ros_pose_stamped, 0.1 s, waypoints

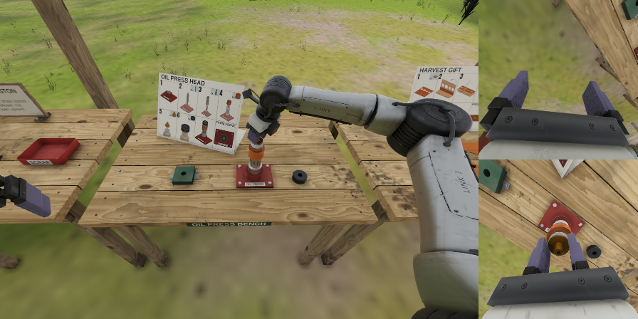R 576 -403 999, 29 4 -96, 13 -99 0, 33. L 552 160 1127, 7 -8 -99, -7 -99 8, 94. Base. Head -38 47. Camera 223 -49 1408, 54 -42 -73, -62 -79 0
right_pose: {position: {x: 0.5759, y: -0.4029, z: 0.9987}, orientation: {x: -0.987, y: -0.064, z: -0.146, w: 0.009}}
right_gripper: {position: 0.0330}
left_pose: {position: {x: 0.5523, y: 0.1598, z: 1.1268}, orientation: {x: 0.998, y: -0.032, z: 0.037, w: 0.039}}
left_gripper: {position: 0.0940}
base: {forward: 0.0000, left: 0.0000, turn_left: 0.000}
head: {pan: -0.666, tilt: 0.815}

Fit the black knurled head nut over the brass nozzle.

right_pose: {position: {x: 0.5750, y: -0.4041, z: 1.0152}, orientation: {x: -0.987, y: -0.064, z: -0.146, w: 0.009}}
right_gripper: {position: 0.0640}
left_pose: {position: {x: 0.5520, y: 0.1601, z: 1.1269}, orientation: {x: 0.998, y: -0.032, z: 0.037, w: 0.039}}
base: {forward: -0.0001, left: 0.0000, turn_left: 0.000}
head: {pan: -0.655, tilt: 0.818}
